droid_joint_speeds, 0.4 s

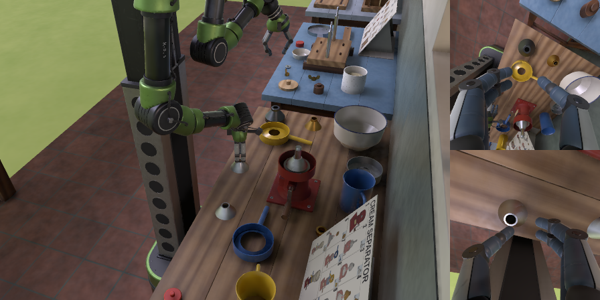R joints -62 -17 86 40 -48 109, 165 51 87, 0 -1 -100, 36 -93 1, 34, tips 0 -26 145, 12 25 147, -12 25 147. L joints 74 -26 137 31 -86 131, 203 441 350, 0 0 -100, 94 34 0, 40, tips 0 29 146, 12 -28 146, -12 -28 146. Torso joints 816. Base. Camera 540 -1064 1041, -29 73 -62, 94 34 -3

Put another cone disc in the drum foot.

[-0.04, 0.09, -0.22, 0.10, 0.14, -0.11, 0.73, 0.000, 0.000, 0.000, 0.000, 0.000, 0.000, 0.000, 0.000, 0.000, 0.00, 0.00, 0.00, 0.00, 0.00, 0.00, 0.68, 0.000, 0.000, 0.000, 0.000, 0.000, 0.000, 0.000, 0.000, 0.000, 0.000, 0.000, 0.000, 0.000]
